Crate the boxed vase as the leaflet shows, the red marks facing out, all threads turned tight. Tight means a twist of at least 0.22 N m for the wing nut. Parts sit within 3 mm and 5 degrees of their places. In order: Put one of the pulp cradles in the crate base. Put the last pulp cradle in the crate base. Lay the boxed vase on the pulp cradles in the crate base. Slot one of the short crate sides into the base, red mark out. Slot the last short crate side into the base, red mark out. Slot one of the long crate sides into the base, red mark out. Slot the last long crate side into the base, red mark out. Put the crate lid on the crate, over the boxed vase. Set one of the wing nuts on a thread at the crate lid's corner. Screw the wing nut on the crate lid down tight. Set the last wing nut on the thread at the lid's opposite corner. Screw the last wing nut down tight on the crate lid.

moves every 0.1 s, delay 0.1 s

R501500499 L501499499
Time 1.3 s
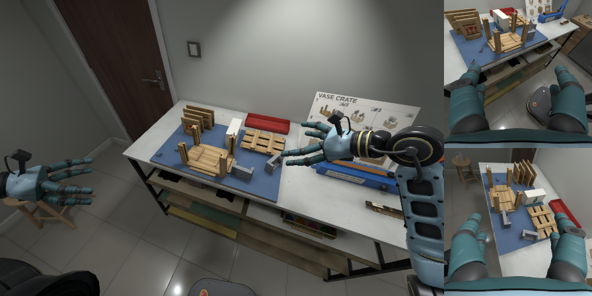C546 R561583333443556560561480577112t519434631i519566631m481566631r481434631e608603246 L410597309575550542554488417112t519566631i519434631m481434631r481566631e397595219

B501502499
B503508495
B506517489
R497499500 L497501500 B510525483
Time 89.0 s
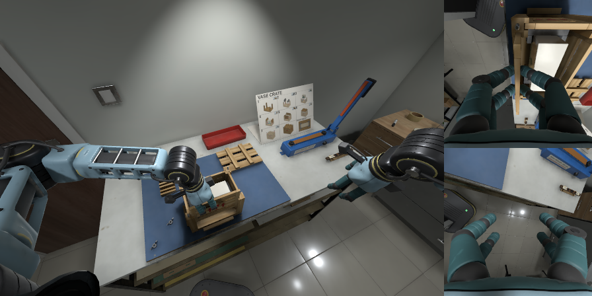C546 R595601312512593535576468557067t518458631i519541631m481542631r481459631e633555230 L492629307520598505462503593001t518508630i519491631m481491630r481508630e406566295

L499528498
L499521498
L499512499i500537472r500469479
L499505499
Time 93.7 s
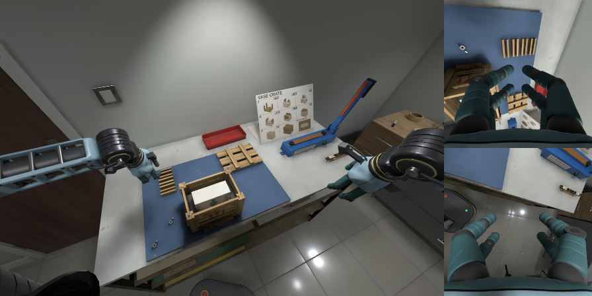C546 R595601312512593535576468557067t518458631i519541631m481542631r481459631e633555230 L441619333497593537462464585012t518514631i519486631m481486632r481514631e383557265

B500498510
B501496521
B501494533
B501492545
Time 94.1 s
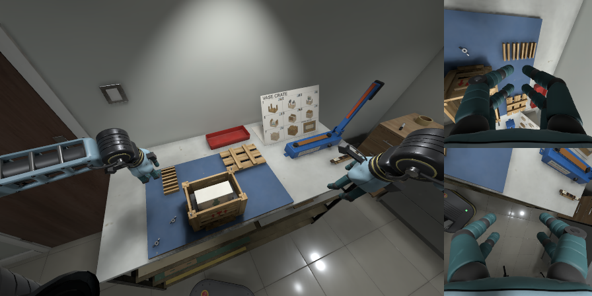C546 R595601312512593535575468557067t518458631i519541631m481542631r481459631e633555229 L441619334497593537462464585012t518514631i519486631m481486632r481514631e384557267

B501491554
B502489562
B502488569
B502487574
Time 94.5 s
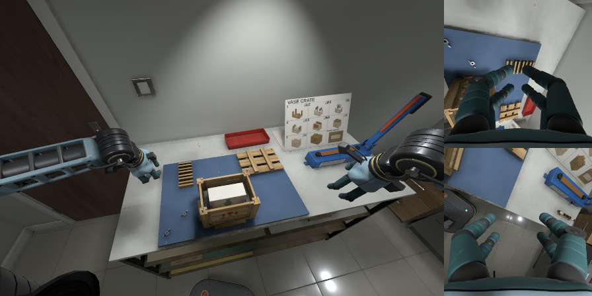C546 R595601312512593535575468557067t518458631i519541631m481542631r481459631e633555227 L441619333497593537462464585012t518514631i519486631m481486632r481514631e384557269

B503487578
B503486580
B503486580
B502486578
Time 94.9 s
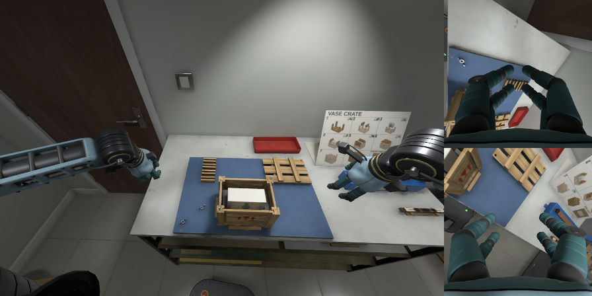C546 R595601312512593535576468557067t518458631i519541631m481542631r481459631e632555227 L441619333497593537462465585012t518514631i519486631m481486632r481514631e384557269

B502487575
B502488570
B502489563
B502491555
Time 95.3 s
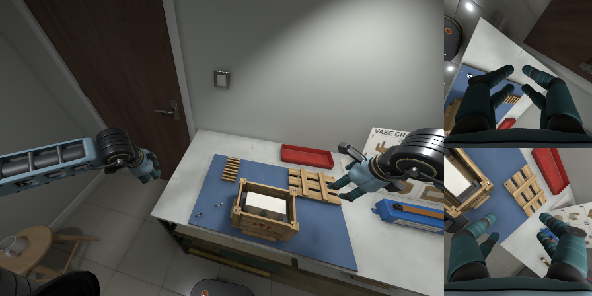C546 R595601312512593535576468557067t518458631i519541631m481542631r481459631e632555228 L441619333497593537462464585012t518514631i519486631m481486632r481514631e384557268

B502492545
B501494535
B500496524
B500498513
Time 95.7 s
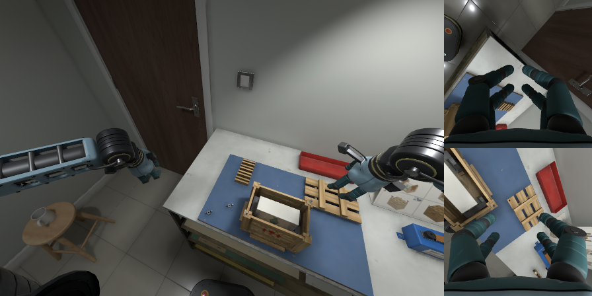C546 R595602312512593535576468557067t518458631i519541631m481542631r481459631e633555230 L440619333497593537462465585012t518514631i519486631m481486632r481514631e383557265

hold
hold
hold
hold
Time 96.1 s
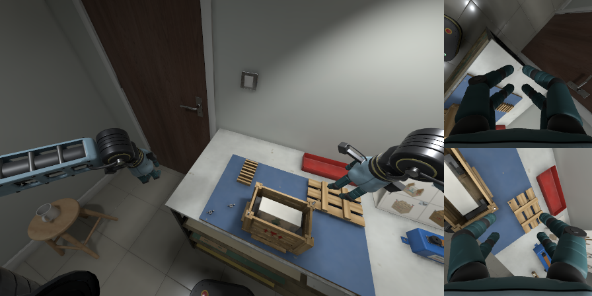C546 R595601312512593535576468557067t518458631i519541631m481542631r481459631e633555231 L441619334497593537462464585012t518514631i519486631m481486632r481514631e383557265

hold
hold
R507510502498506501500t500493500i500507500m500507500r500493500
R514522507496513502500t500481500i500519500m500519500r500481500
R524537513493522504500t500479500i500524500m500523500r500476500
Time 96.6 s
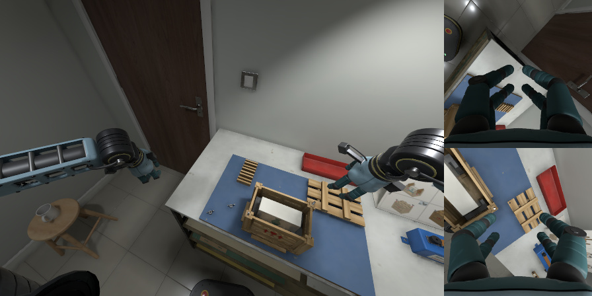C546 R597603313513593534578469555073t518455631i519544631m481544631r481456631e633556232 L441619334497593537462464585012t518514631i519486631m481486632r481514631e383557265

R530547517492528505500
R535553519491531506500t500491499
R537555519491533507500t500496500
R537556519492534508500
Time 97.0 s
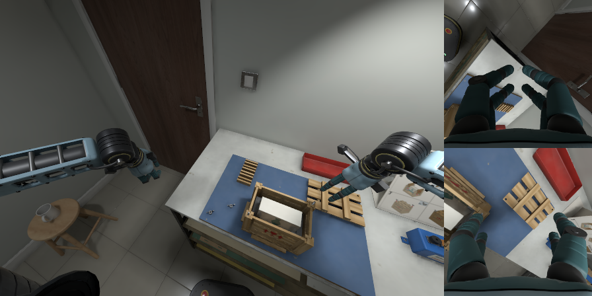C546 R605617318516596521591478534112t518436631i519565631m481565631r481435631e632559238 L441619333497593537462464585012t518514631i519486631m481486632r481514631e383557265

R537557518493534508500
R537557518495533509500
R536557518496532509500
R534554517497530509500
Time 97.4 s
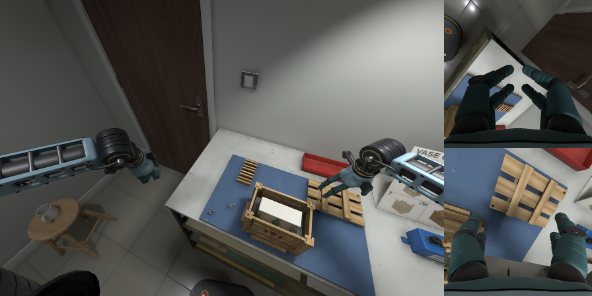C546 R619639325509599505599491493112t518434631i519566631m481566631r481434631e627567250 L441619333497593537462464585012t518514631i519486631m481486632r481514631e383557265

R530550515498527508500
R522542510500520505500
R514533506500513503500
R507521502501507501500
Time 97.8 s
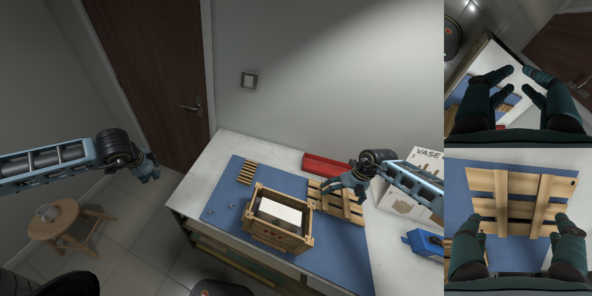C546 R628654330501600499594499466112t518434631i519566631m481566631r481434631e621573257 L440619333497593537462464585012t518514631i519486631m481486632r481514631e383557265

R503510501
hold
hold
R499500499
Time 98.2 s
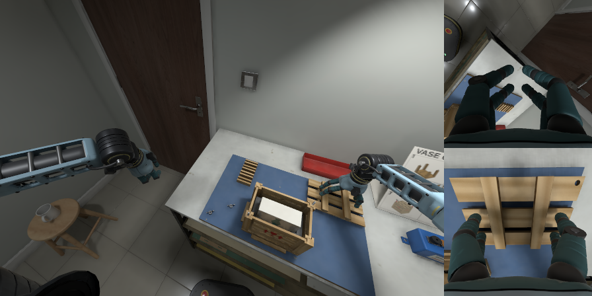C546 R630660331500600500592500460112t518434631i519566631m481566631r481434631e619576260 L441619333497593537462464585012t518514631i519486631m481486632r481514631e383557265

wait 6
R499499499
hold
hold
hold
R499506499
R499512499
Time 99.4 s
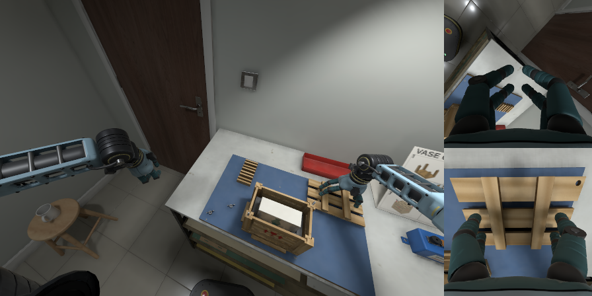C546 R630660331500600500592500460112t518434631i519566631m481566631r481434631e619576260 L441619333497593537462464585012t518514631i519486631m481486632r481514631e383557265

R499516499
R500514499
R500509499
R500504498
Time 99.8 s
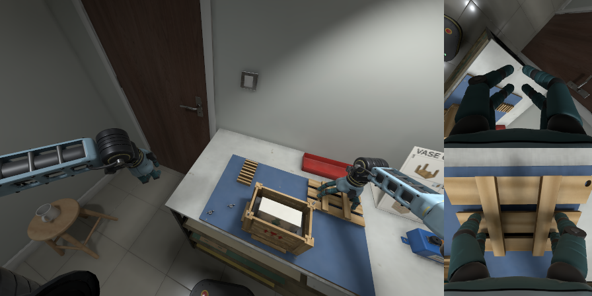C546 R630665331500600500592500460112t518434631i519566631m481566631r481434631e617578261 L441619333497593537462464585012t518514631i519486631m481486632r481514631e383557265

hold
hold
hold
Rt500505500i500495500m500495500r500505500
hold
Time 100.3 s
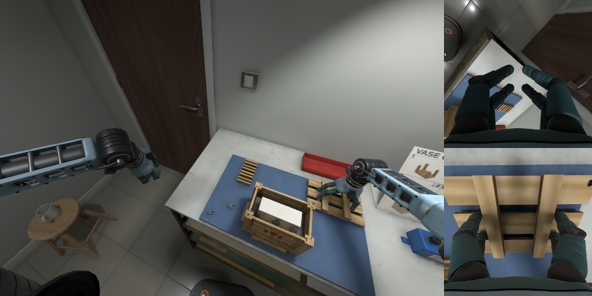C546 R630666331500600500592500460112t518434631i519566631m481566631r481434631e617579262 L441619333497593537462464585012t518514631i519486631m481486632r481514631e383557265

Ri500495500m500495500r500505500
Rt500504500i500495500r500504500
Rt500499500i500499500m500501500r500502500
Rt500508502i500487503m500486503r500513503
Rt500518503i500472504m500471504r500528504
Rt500526503i500460502m500459502r500539502
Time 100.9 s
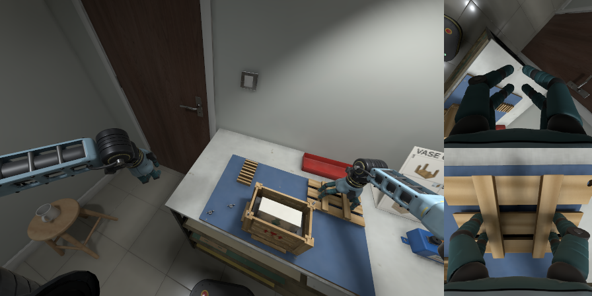C546 R630666331500600500592500460105t518440632i519561631m481561631r481440631e617579261 L441619333497593537462464585012t518514631i519486631m481486632r481514631e383557265

R499497499
R499488499i500461502
R499475499
R497458498
R492446496
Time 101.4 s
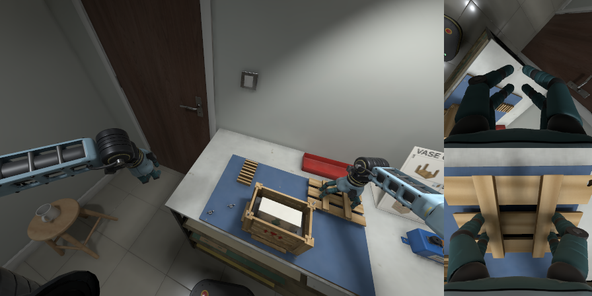C546 R629661330500600500592500460102t518441632i519560631m481560632r481441632e620576259 L440619333497593537462465585012t518514631i519486631m481486632r481514631e383557265

R485439494e517473485
R478438492
R469442489
R462448487
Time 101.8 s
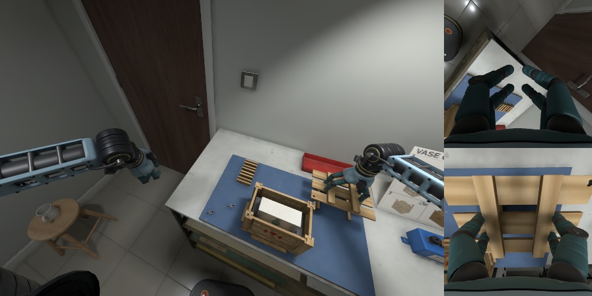C546 R625644329501600501592500460102t518441632i519560631m481560632r481441632e624569255 L440619333497593537462464585012t518514631i519486631m481486632r481514631e383557265

R454455484
R449462483
R443469481
R441476480
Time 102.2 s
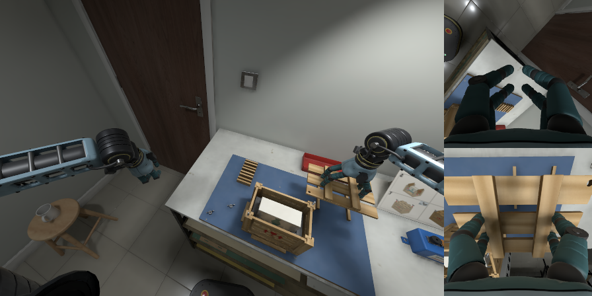C546 R609626324501600501592500460102t518441632i519560631m481560632r481441632e628563249 L441619333497593537462465585012t518514631i519486631m481486632r481514631e383557265

R438482479
R437487479
R436490479
R436493479e491501520
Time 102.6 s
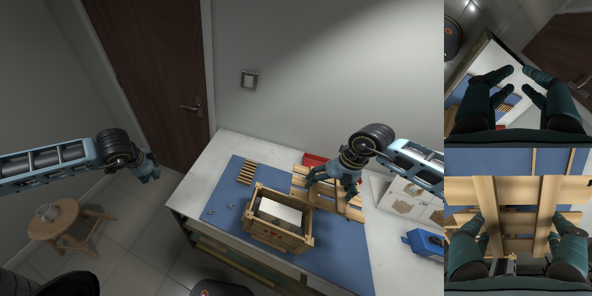C546 R591621318501600501592499460102t518441632i519560631m481560632r481441632e628563250 L441619333497593537462464585012t518514631i519486631m481486632r481514631e383557265

R436496479
R437499479
R443505481
R452511483
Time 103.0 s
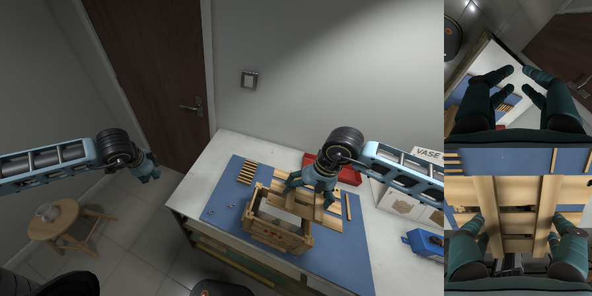C546 R570619311501600501592499460102t518441632i519560631m481560632r481441632e624564257 L441619333497593537462464585012t518514631i519486631m481486632r481514631e383557265

R468517488
R483519493
R494515497
hold
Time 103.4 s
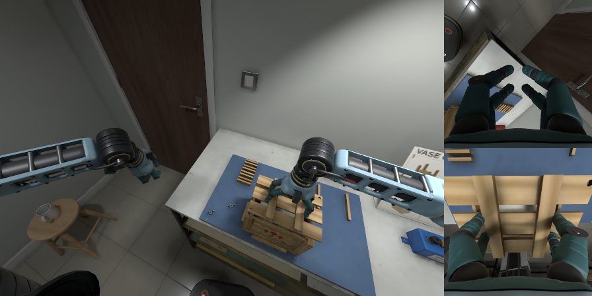C546 R557624307501600500592499460102t518441632i519560631m481560632r481441632e620567263 L441619333497593537462465585012t518514631i519486631m481486632r481514631e383557265

hold
R500500498
hold
R500500499
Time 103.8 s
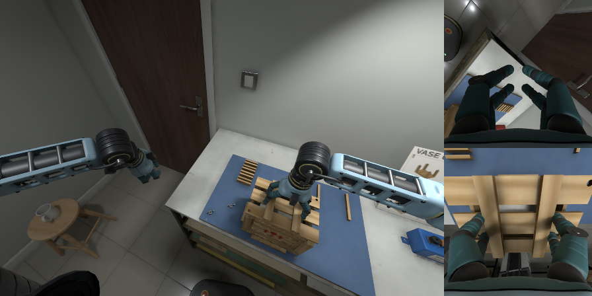C546 R556627306500600500592500460102t518441632i519560631m481560632r481441632e619568264 L441619333497593537462464585012t518514631i519486631m481486632r481514631e383557265

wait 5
R500500498
R501501498500500501500
R501503498
R501505498
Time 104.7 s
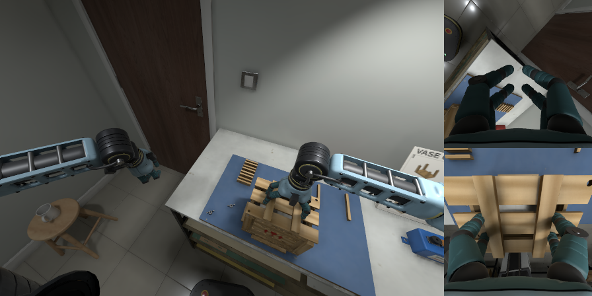C546 R556627306500600500592500460102t518441632i519560631m481560632r481441632e620569263 L441619333497593537462465585012t518514631i519486631m481486632r481514631e383557265

R501506498
R501506499
R500506499
R500507499
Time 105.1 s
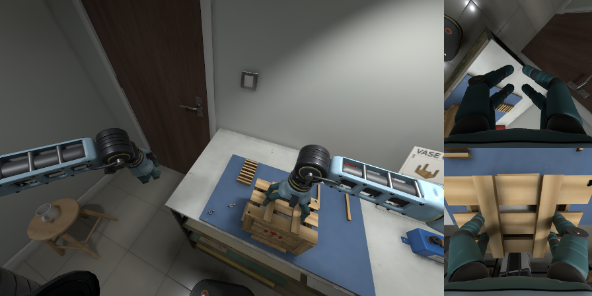C546 R557629306499600500592500460102t518441632i519560631m481560632r481441632e620569263 L441619333497593537462464585012t518514631i519486631m481486632r481514631e383557265

R500507498
R500506498
R500506498
R500506499
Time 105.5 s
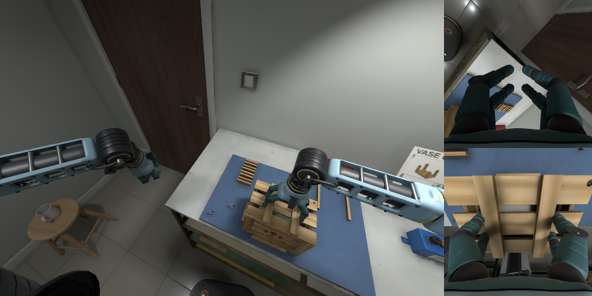C546 R557632306500600500592500460102t518441632i519560631m481560632r481441632e620570263 L441619333497593537462465585012t518514631i519486631m481486632r481514631e383557265

R501505499
hold
R500499499
hold
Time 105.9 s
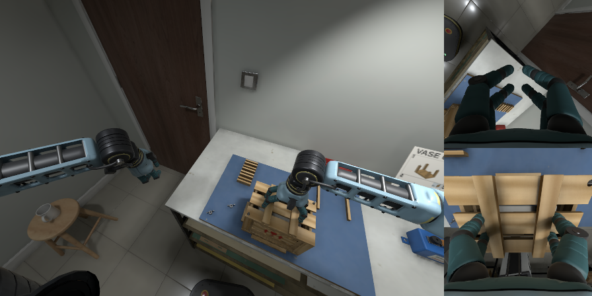C546 R557633306500600500592500460102t518441632i519560631m481560632r481441632e619571263 L441619333497593537462464585012t518514631i519486631m481486632r481514631e383557265

hold
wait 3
Rt500522503i500465502m500465502r500534502 Lt500502500i500498500m500498500r500502500
R501500499t500510502i500484503m500484503r500515503 L502499498
Rt500499500i500501500m500501500r500499500 L509504496498500500500t500502500i500498500
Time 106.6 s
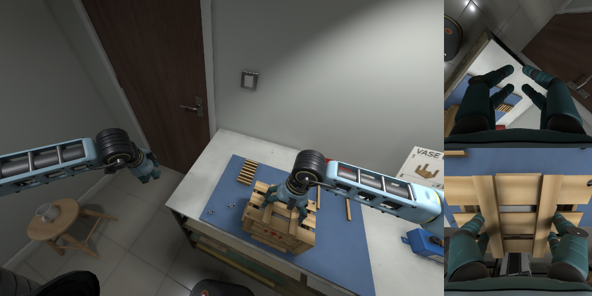C546 R556633306500600500592500460102t518441632i519560631m481560632r481441632e619571263 L441619333497593537462464585013t518514631i519486631m481486632r481515631e383557265

Rt500497500i500503500m500503500r500497500 L519511493496501500500
Rt500496500i500504500m500504500r500496500 L532519489493501500500
R501498499t500497500 L542526486491502499500
R501490499 L548530483490502499500
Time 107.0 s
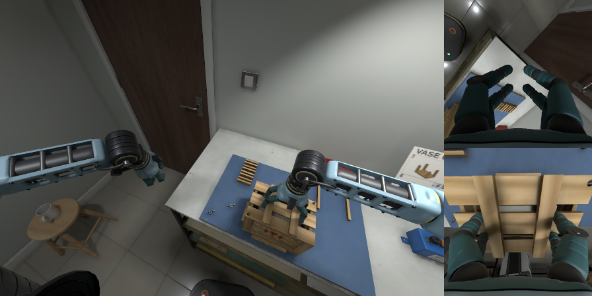C546 R557633306500600500592500460109t518438631i519563631m481563631r481438631e619571263 L446622332497594534463468587017t518516631i519484631m481484632r481516631e386558270

R502481498500499500500t500498500i500501500m500501500r500498500 L551531482489502499500
R512472497500495498500i500501500m500501500 L551532481489502500500
R524469495499489496500i500501500m500501500 L552532481489502499500e539518539
R540474493500482493500t500499500r500499500 L551533482489502499500
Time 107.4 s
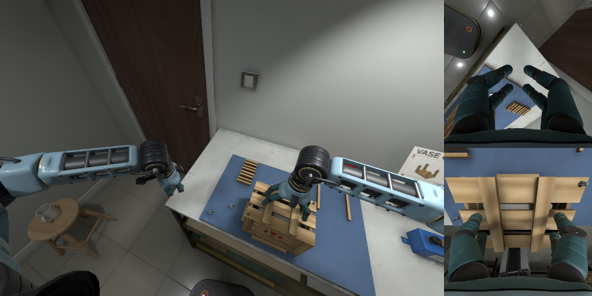C546 R558628306500600500592500462112t518435631i519565631m481565631r481435631e620569262 L463633326499598521464479591017t518516631i519484631m481484632r481516631e395564284

R552482491500476491500 L550534482490501499500
R559489490501473489500 L548536483490501500500
R562493489502472489500 L546538484491502500500
R562495489503472489500 L538539487492502499500
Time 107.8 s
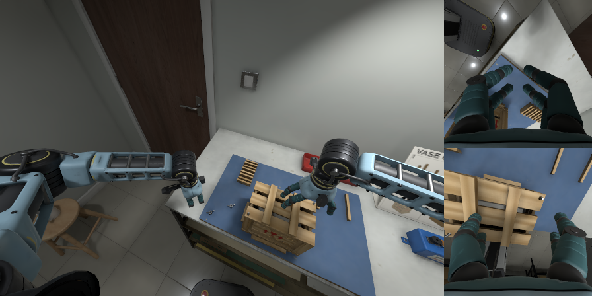C546 R573621304509600502599491486112t518434631i519566631m481566631r481434631e626563253 L480645320499600509466492594017t518516631i519484631m481484632r481516631e409572295

R562496489504472489500 L529539489494501499500
R561497489504472489500 L517535492
R560497489505472490500 L507529495
R558497489506473491500 L501518498
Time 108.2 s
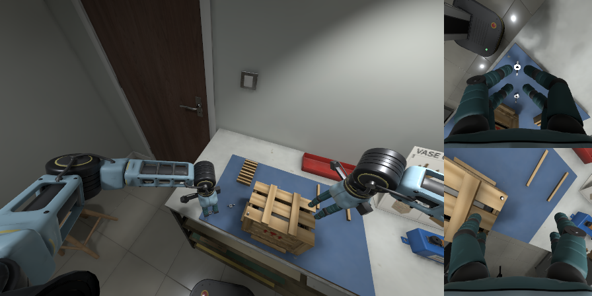C546 R595620301519598511596479518112t518434631i519566631m481566631r481434631e632559235 L491658317499600500467500594017t518516631i519484631m481484632r481516631e420580299

R555497490506475492500 L499509499
R547497491506478493500
R538497493505483494500
R524498495503489496500 L499500500
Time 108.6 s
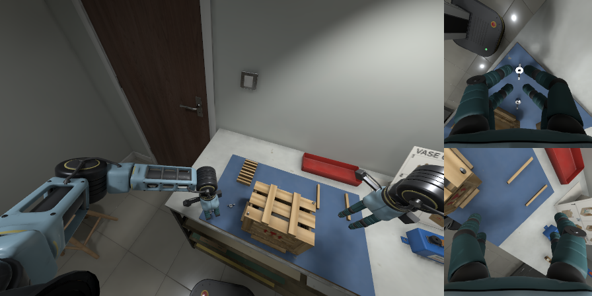C546 R615619299522594524584469544112t518434631i519566631m481566631r481434631e632554216 L492663317500600500467500594017t518516631i519484631m481484632r481516631e422582299

hold
R502498499501498499500
hold
R498499499
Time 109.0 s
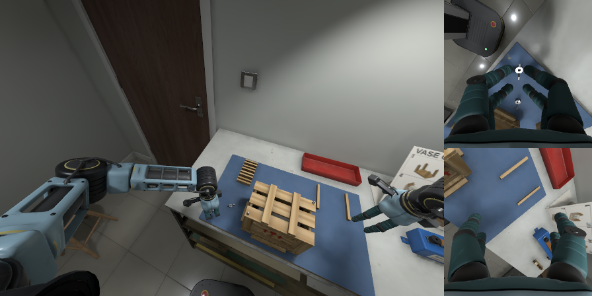C546 R621619298523593529579465551112t518434631i519566631m481566631r481434631e631552211 L492663317500600500467499594017t518516631i519484631m481484632r481516631e422582299

hold
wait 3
R498499500 L498500500
hold
hold
